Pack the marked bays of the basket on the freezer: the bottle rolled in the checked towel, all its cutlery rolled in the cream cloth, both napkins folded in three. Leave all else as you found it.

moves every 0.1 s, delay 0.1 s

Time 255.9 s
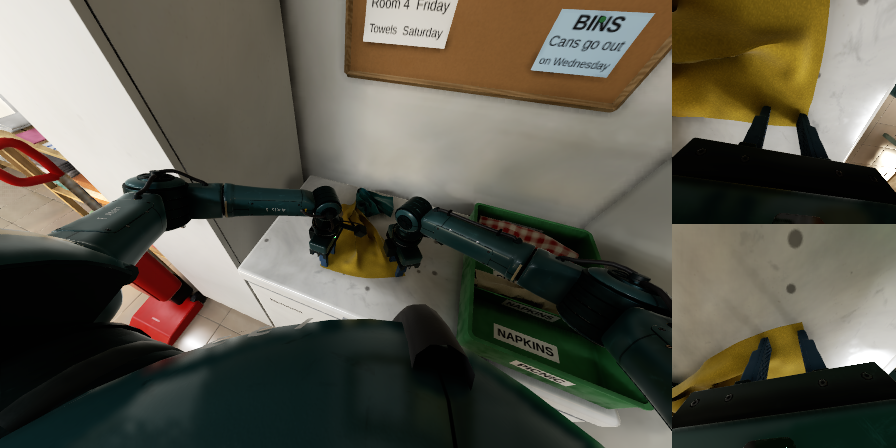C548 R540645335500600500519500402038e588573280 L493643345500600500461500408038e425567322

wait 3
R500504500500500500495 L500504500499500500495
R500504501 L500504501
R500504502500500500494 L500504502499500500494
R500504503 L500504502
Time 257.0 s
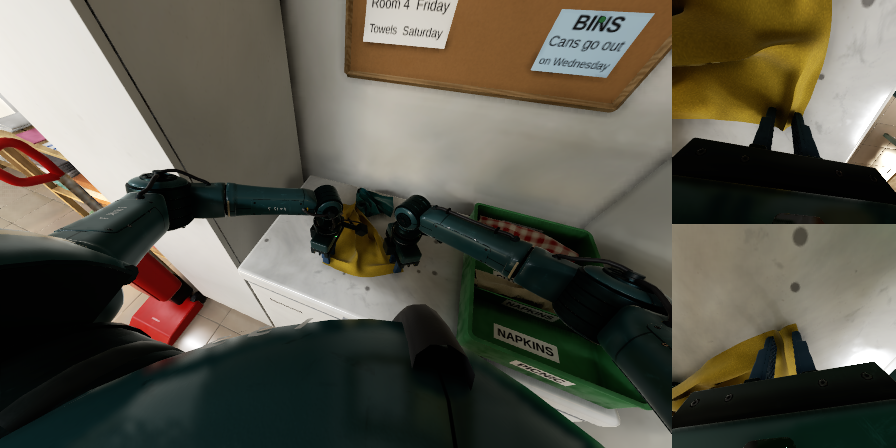C548 R539645337500600500519500402019e586573281 L494643346499600500461499408020e426567323

R500504503500500500495 L500504503499500500495
R500504503 L500504503
R500504503500500500496 L500504503499500500496
R500504503 L501504503
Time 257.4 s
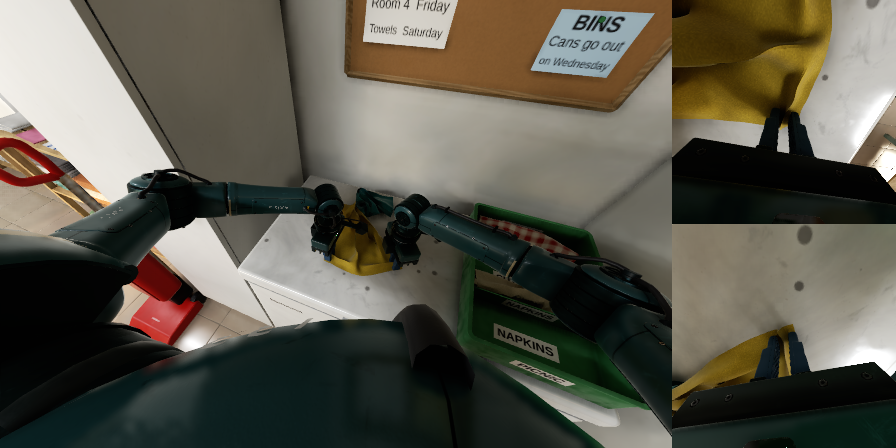C548 R539645338500600500519500402010e585573281 L494643347500600499461499408010e427567323

R500504504500500499495 L501504503500500500495
R500504504500500500495 L501504504500500500495
R500504503499500500500
L500504502
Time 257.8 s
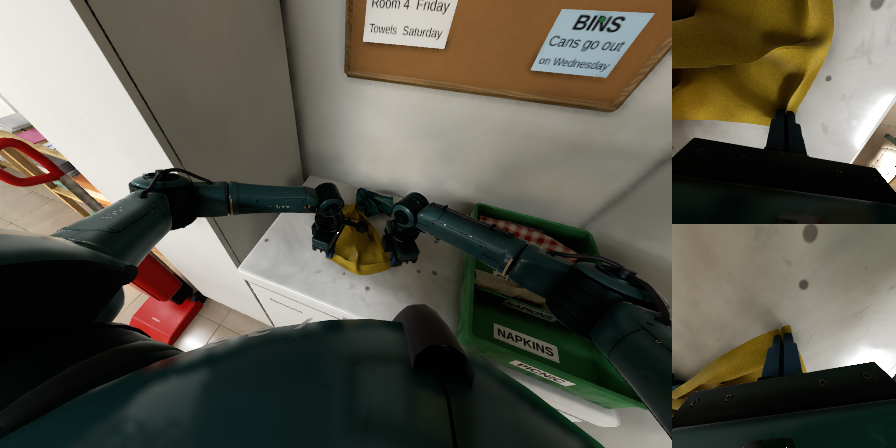C548 R539645339500600500519500402002e584573282 L495643348500600500461500408002e427567323

hold
hold
hold
hold
R505495500500505500500 L503495503
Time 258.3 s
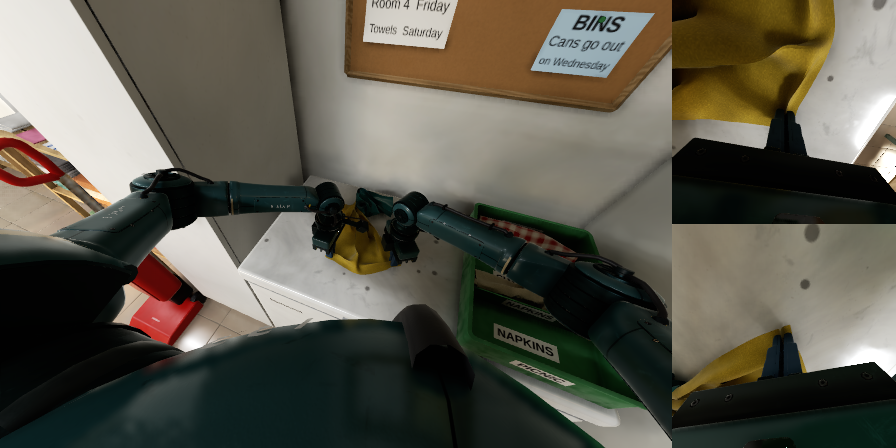C548 R539645339500600500519500402002e584573282 L495643348500600500461500408002e428567323

R509486500501510500500 L505487506500499500500
R511478500501512500500 L508480508500498500500
R510476499500511500500 L508478507
R510477500500510500500 L508478508
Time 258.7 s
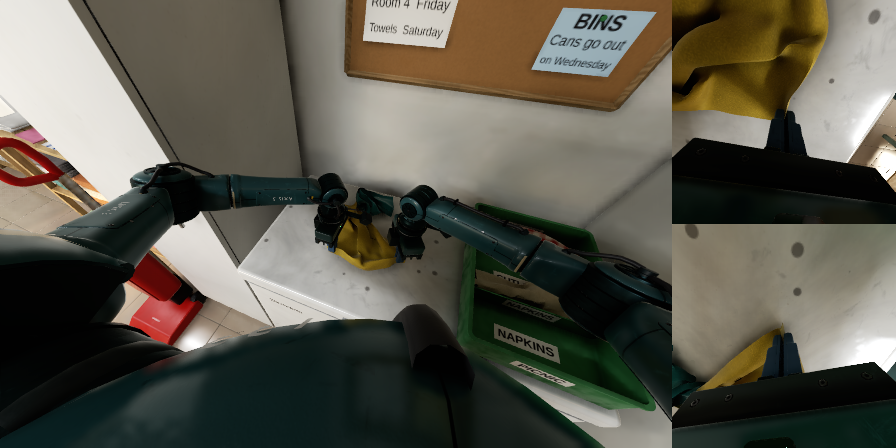C548 R543637339500600500504500400002e589570280 L497636351500600500462500407002e429565325

R510479500500510500500 L507479508
R510478500500509500500 L508478507500499500500
R510478500500507500500 L509479506
R510479500500507500500 L509479507
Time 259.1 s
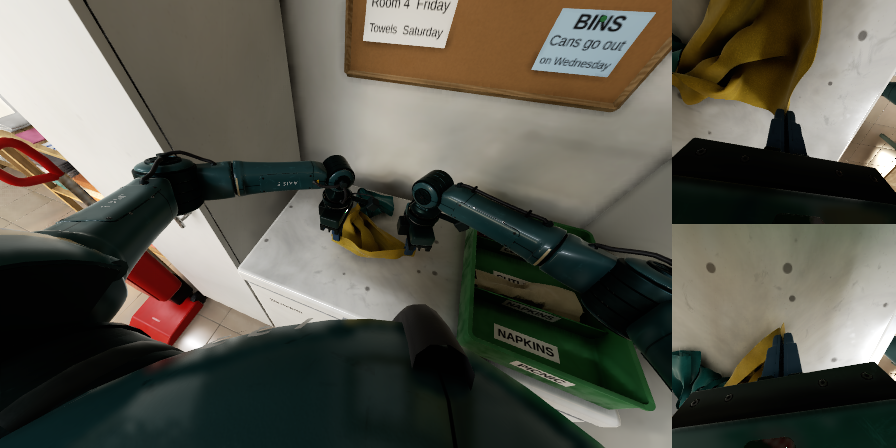C549 R547628339500600500492500400002e593567279 L501627353500600499463499407002e432561326

R510479501500507500500 L510479507
R510478501500507500500 L510478507
R510478501500507500500 L510479506
R510479501500507500500 L509479507
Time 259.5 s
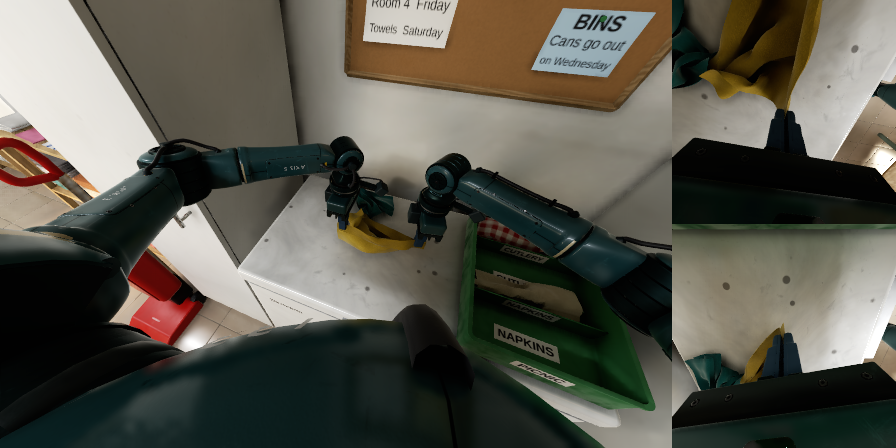C549 R551619339500600500482500402002e597563279 L505618356500600499463499407002e436557328

R510479502500507500500e507487500 L510479507
R509479502500507500500 L509479507
R509478503500506500500 L509479507
R508479503499505500500 L508479508
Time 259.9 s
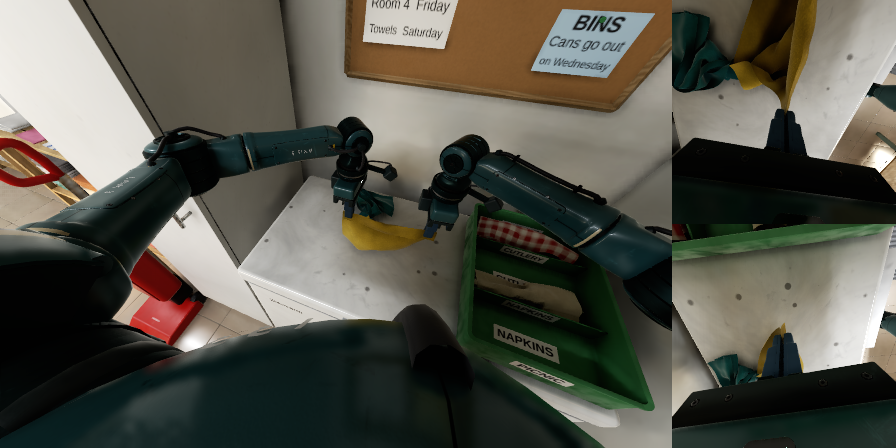C549 R555611340500600500472500404002e599559279 L509610359500600499463499407002e440553330

R508478504500504500500 L508478508
R507479504500503500500 L508478508
R508478504500502500500 L508479508
R507478505500502500500 L508479509
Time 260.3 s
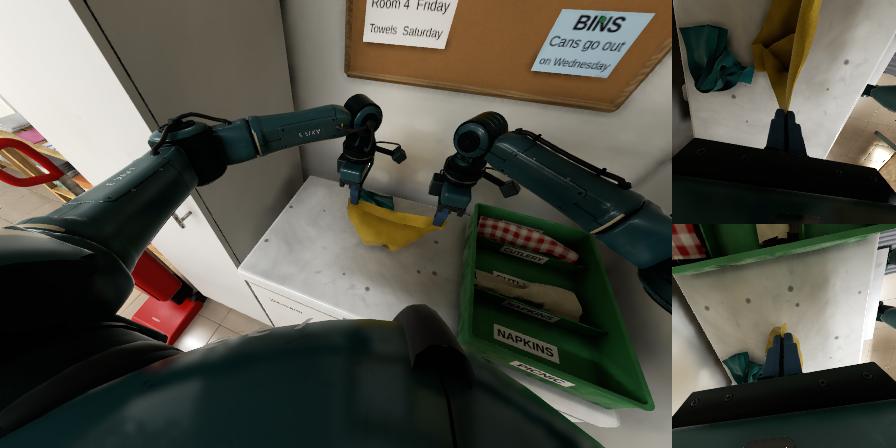C549 R559600342500600500467500405002e600555280 L512599363500600499463499407002e444549331

R507478505500502500500 L508479509
R507479505500502500500 L508478509
R507479506500503500500 L508479509
R507478507500503500500 L507479509
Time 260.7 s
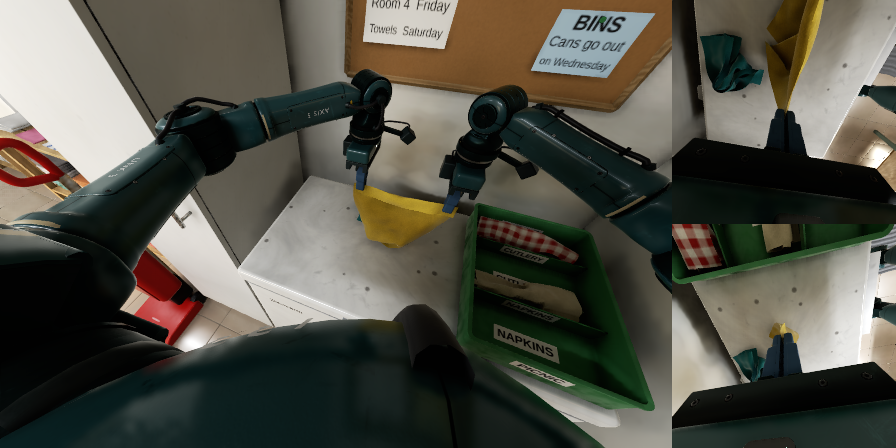C549 R561592344500600500464500407002e600550281 L515591366500600499463499407002e449544331

R506480506 L506480508
R504488504500501500500 L504487506
hold
R500499500
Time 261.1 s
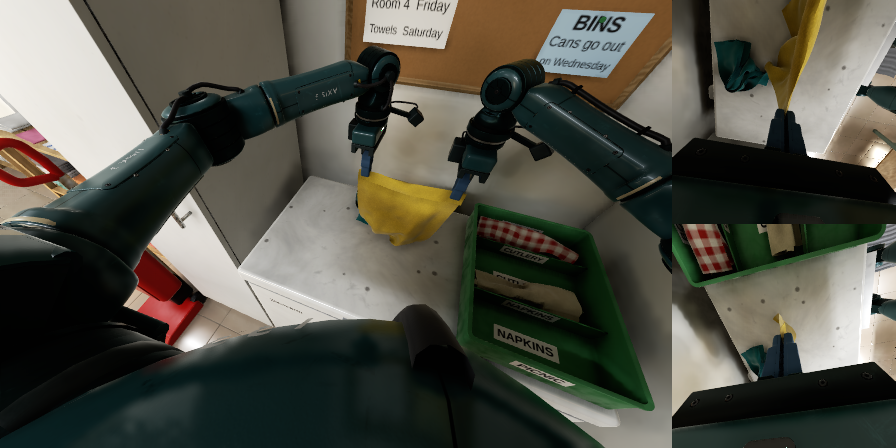C549 R563587346500600500463500407002e600547282 L517586368500600499463499407002e453541331

hold
hold
hold
hold
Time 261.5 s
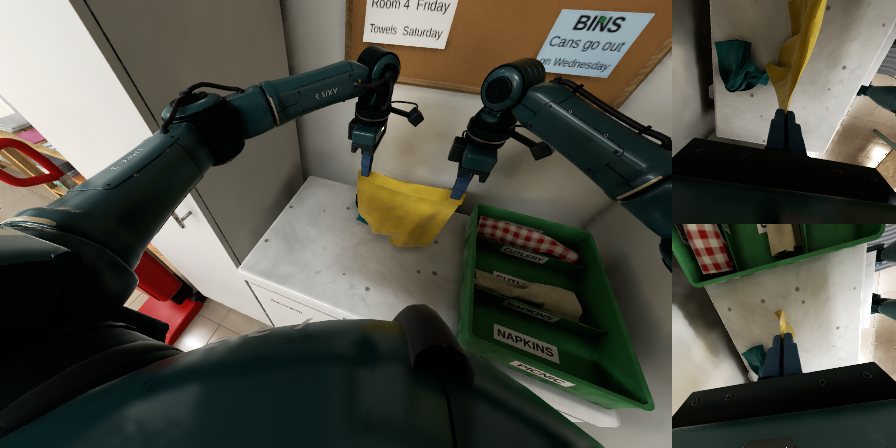C549 R563587346500600500463500407002e600547282 L517586368500600499463499407002e453541331

hold
hold
R501500500 L501499500
R504494501500500499500 L504494500501500500500
R508488501501500499500 L508488500502501500500
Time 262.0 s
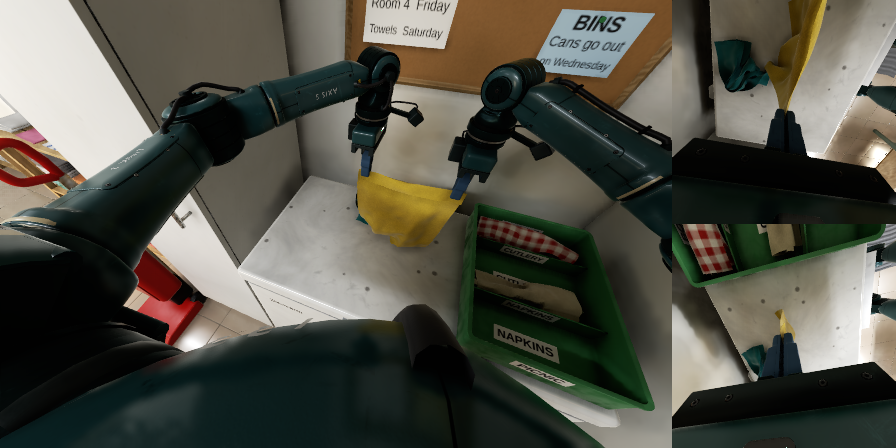C549 R564586346500600500463500407002e600547282 L517585368500600500463500407002e453540331

R511484501502500499500 L511485501503501499500
R512485500502500499500 L511485501
R511485501502500499500e508485495 L510485501502500499500
R510485501502500499500e507481497 L510485501502500499500
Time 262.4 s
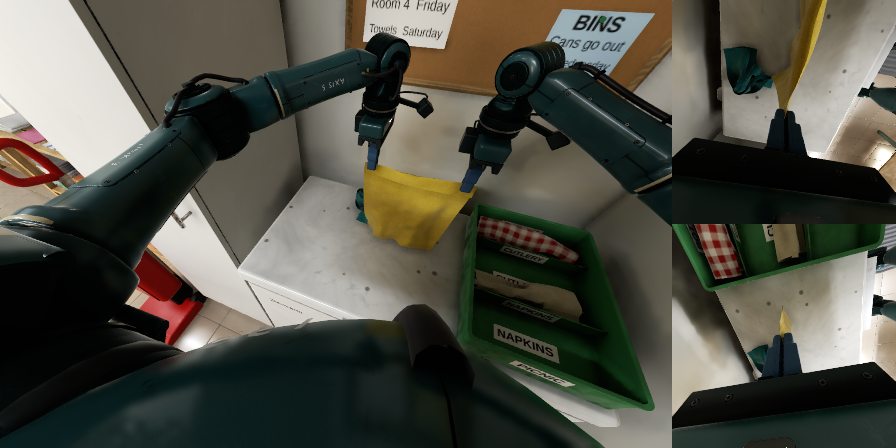C549 R567580347502600503463503407002e602543280 L521580369501600502463502407002e457537331

R510485501e506485496 L510484501502500499500
R510485501502500500500e505489497 L510484501502500500500
R511485501e505491497 L511485501502500500500
R511485501502500499500e504494497 L511486501503500499500
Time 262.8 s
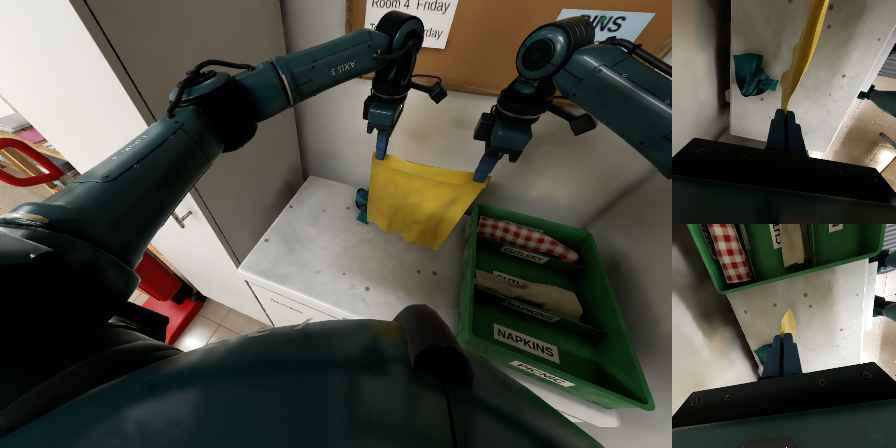C549 R572574347502600506463506407002e605537279 L526573369501600505462505407002e461533330

R511485501e503493497 L510485500
R510486501502500499500 L509486501502500499500
R507490501 L506491501
L503497500
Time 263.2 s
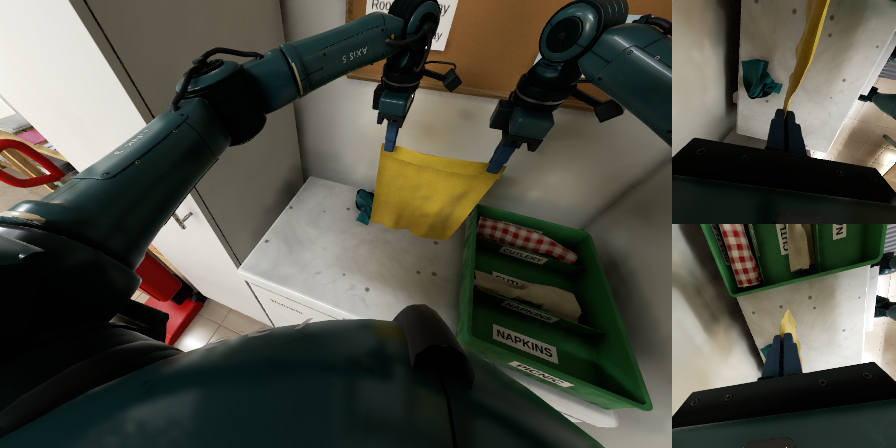C549 R576569348503600508463509408002e606536278 L530568369503600508463509408002e464531329

hold
hold
hold
hold
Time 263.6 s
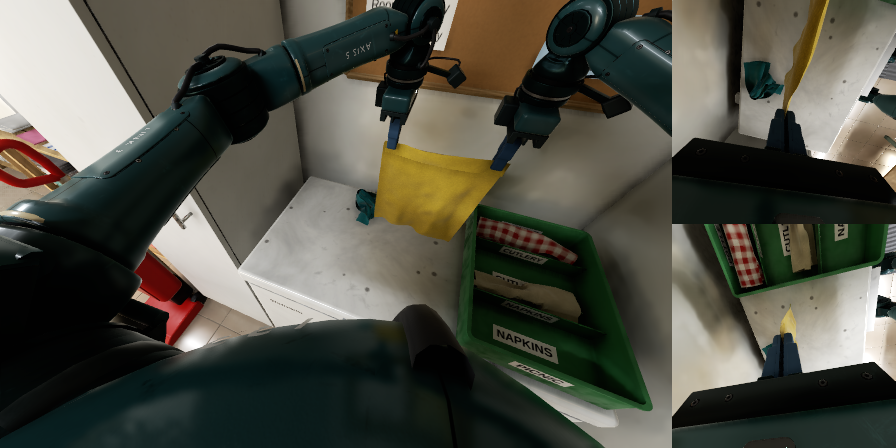C549 R577569348504600508463509408002e606535278 L530568369503600508463509408002e464530329

hold
hold
hold
hold
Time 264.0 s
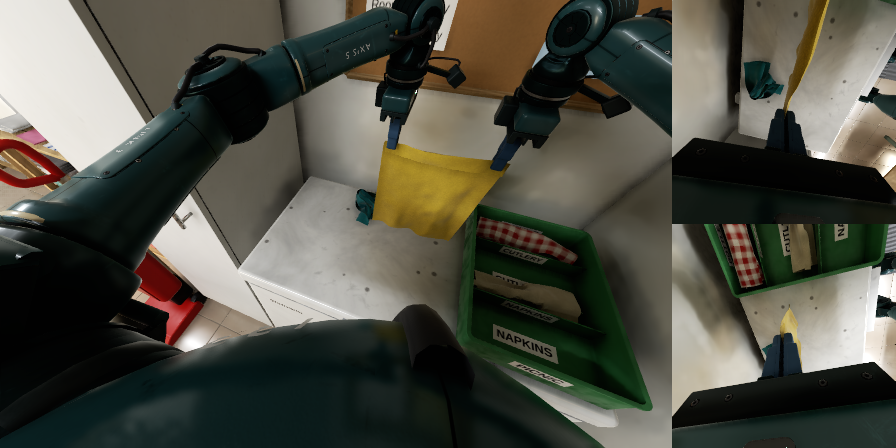C549 R577569348504600508463509408002e606535278 L530568369503600508463509408002e464530329

hold
hold
hold
hold
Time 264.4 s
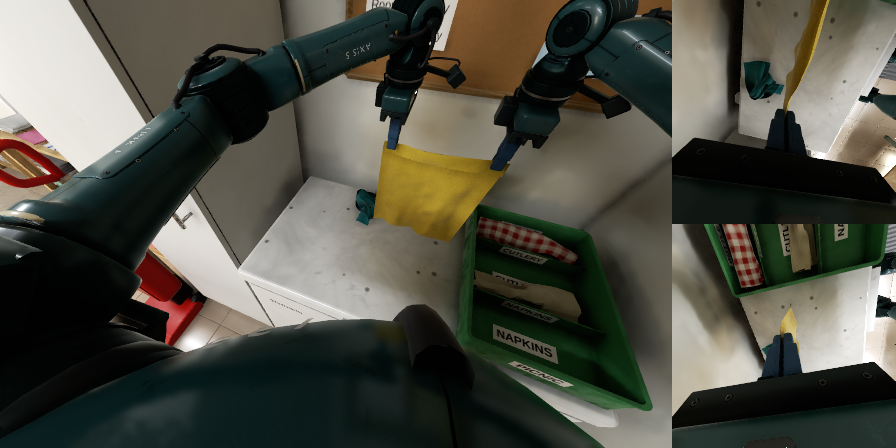C549 R576569348504600508463509408002e606536278 L530568369503600508463509408002e464530329

hold
hold
hold
hold
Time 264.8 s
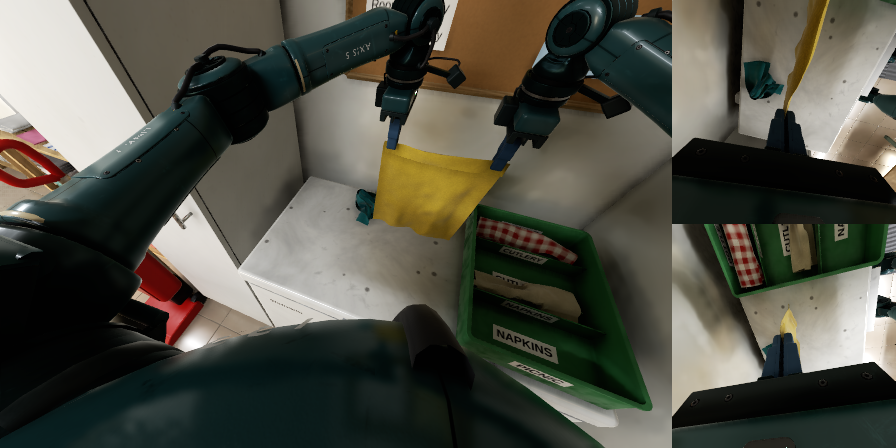C549 R576569348504600508463509408002e606536278 L530568369503600508463509408002e464530329

hold
hold
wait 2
R504508510502500499500 L504508511502500499500
R508516520504500498500 L508516521504500498500
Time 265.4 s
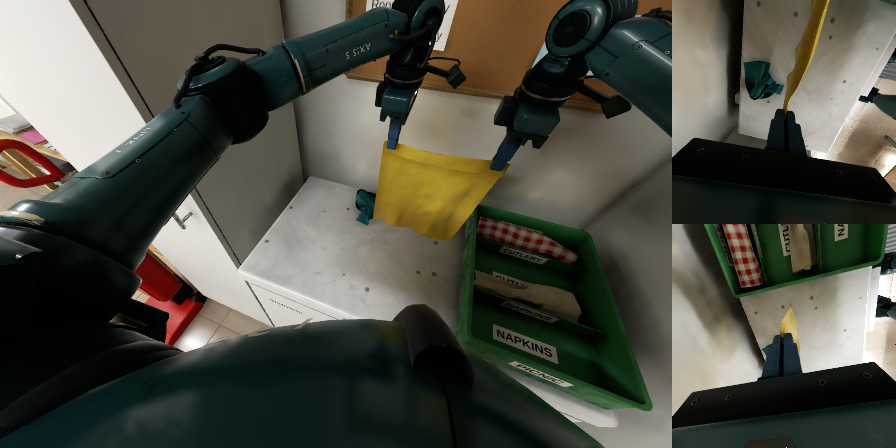C548 R578571350504599510463511408002e606536278 L531570372504599510463511408002e465531329

R509521523504500498500 L508520523505500498500
R507520519504500498500 L507519518505500498500
R504520512505500498500 L504519512505500498500
R502520506 L503520506504500498500
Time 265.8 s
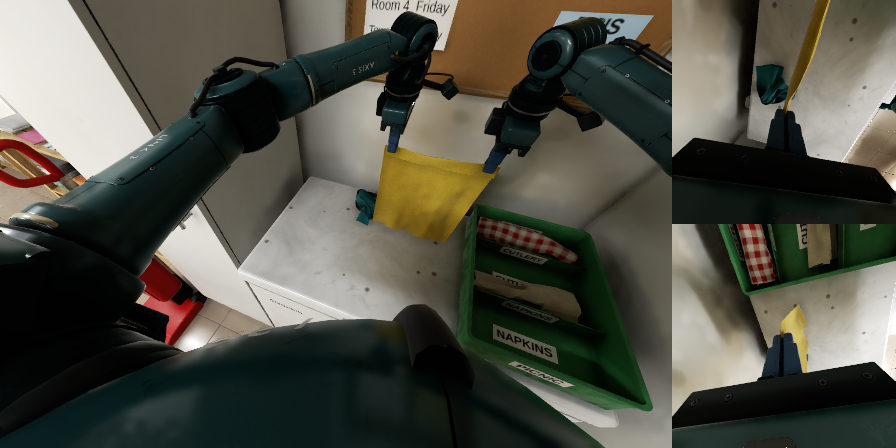C549 R580578357507599515463517409002e603539280 L533577378506599516463517409002e468534328

R500520499502500499500 L500520500502500499500
R498521494 L498521494
R496521489500500500500 L495521489499500500500
R495520487499500501500 L494520486
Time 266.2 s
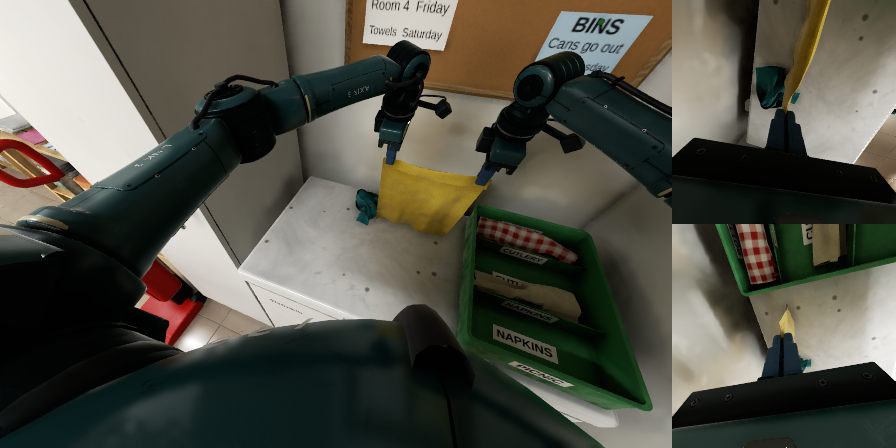C549 R579587355507598517463518409002e606544277 L532586377507598517463518409002e464539329

R494519485499500501500 L493519485498500501500
R493518484498500501500 L493518484
R493517482497500501500 L493516482497500501500
R492516481497500501500 L492516480497500501500
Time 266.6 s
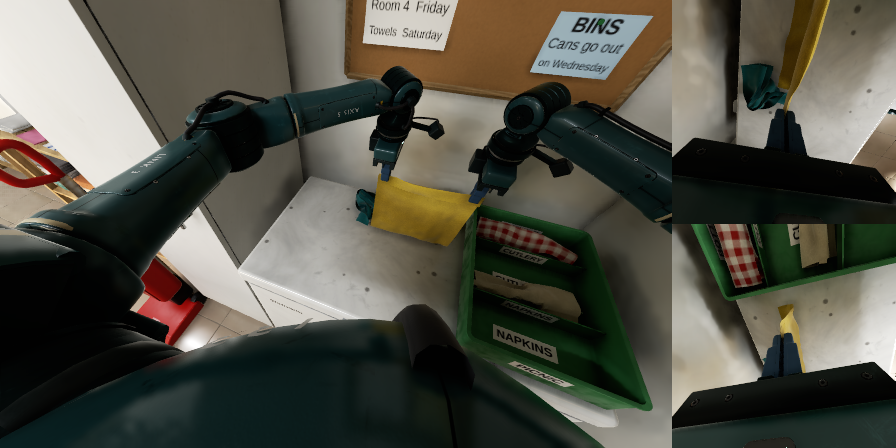C549 R576594348506599514463515408002e609549274 L530593370506599515463516409002e458544330

R492516480497500501500e508507491 L491516479497500501500
R492516479497500501500e508506491 L491516479497500501500
R492516480497500501500 L492516479496500501500
R492517481497500502500 L492516480497500502500
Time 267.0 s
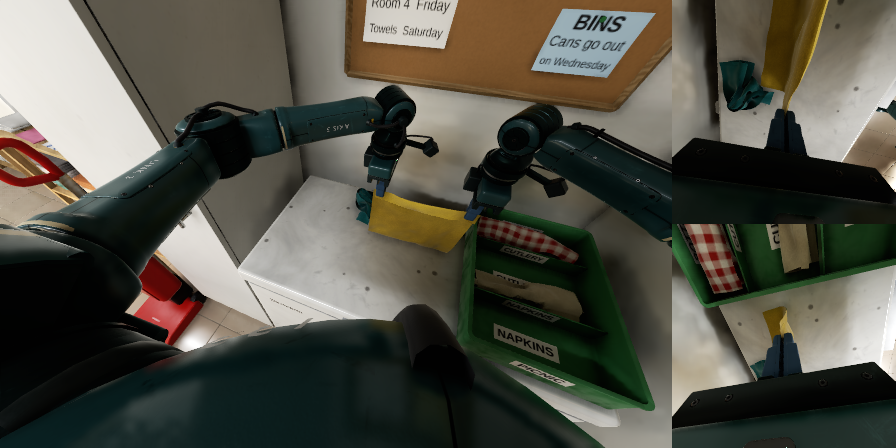C549 R573600339505599510463511408002e611551270 L526599361504599510463511408002e453547331

R492518482497500502500 L492517481497500502500
R493518482497500501500 L492518482497500501500
R493518482497500501500 L492518482497500501500
R492518482496500501500 L492518482496500501500
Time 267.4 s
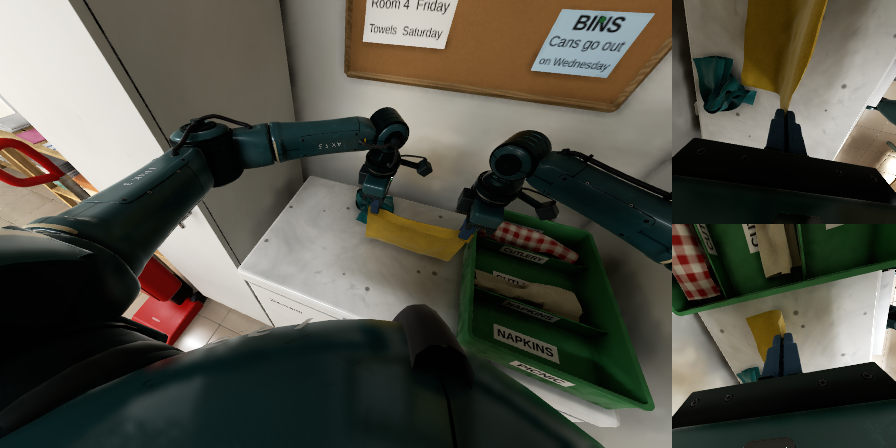C549 R570608332503600506463507407002e613555267 L523607354502600506462507408002e449551330

R493518482496500501500 L493518482496500501500
R493519482497500501500 L493519482497500501500
R493519483497500502500 L493518482497500502500
R493519482497500502500 L492518482497500502500
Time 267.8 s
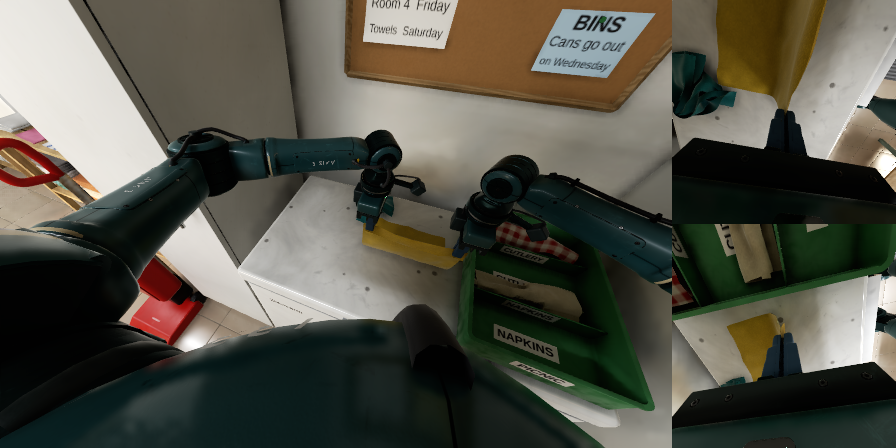C549 R567615324501600501462501407002e614559265 L520614346501600502462502407002e446555329

R493518482497500501500 L492518481496500502500
R492519482496500501500 L492519481496500502500
R492519482495500502500 L492518481495500502500
R492519481495500502500 L492519481495500501500
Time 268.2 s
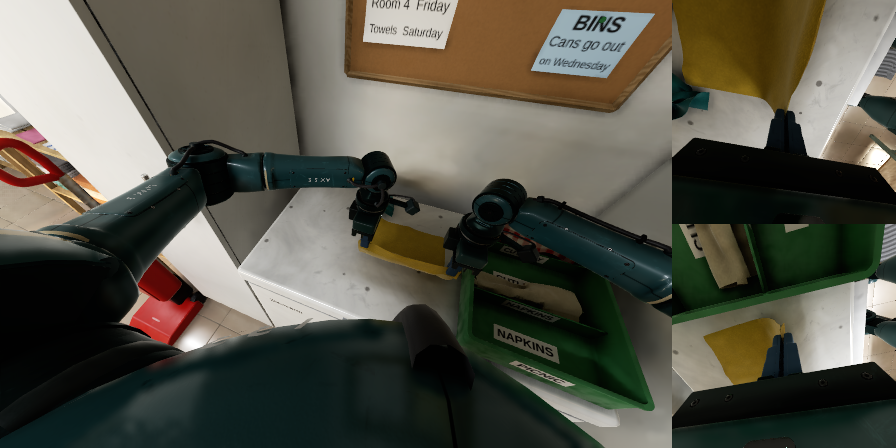C549 R564623317499600496463495407002e614564262 L517622339498600496462496407002e444560328

R493519481495500502500 L492519481495500501500
R493518482496500502500e501506495 L493518481496500502500
R493518482496500502500 L493517482495500502500
R493517483495500502500 L493516483495500502500
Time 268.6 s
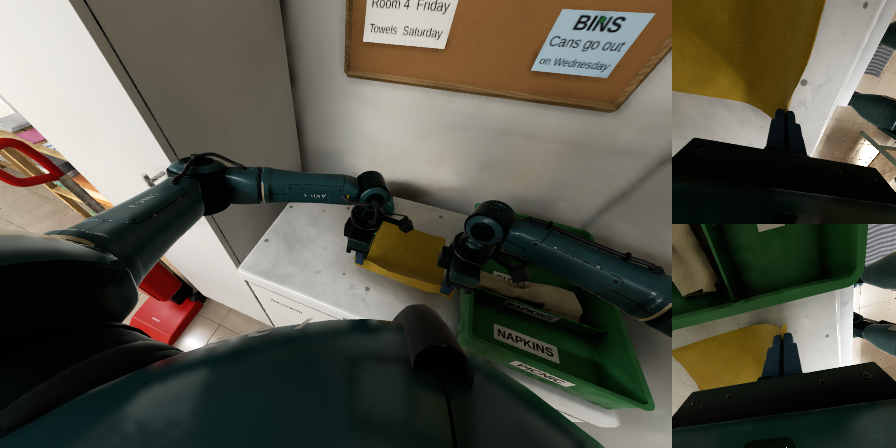C549 R561631309496599489463489408002e614567260 L514630331496599489463489408002e442564327

R493516484494500502500 L493516484494500502500
R493515484493500503500 L493515484494500503500
R494514485493500503500 L494514485493500503500
R495513487494500502500 L495513487494500503500
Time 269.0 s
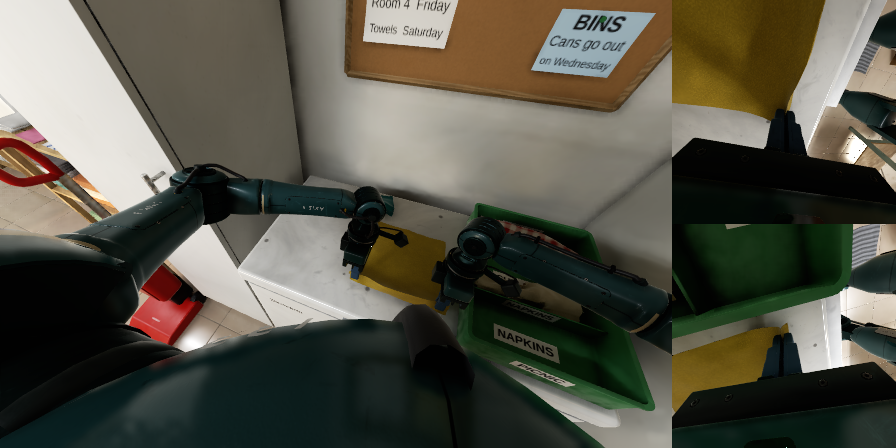C549 R557638301492597479463478410002e613570259 L511637323492597479463478410002e442568325

R497512493498500501500 L497512493498500501500
R499511498503500499500 L499511498503500499500
R501510501507500497500 L501509501507500497500
R502509502510500496500 L501509501510500496500
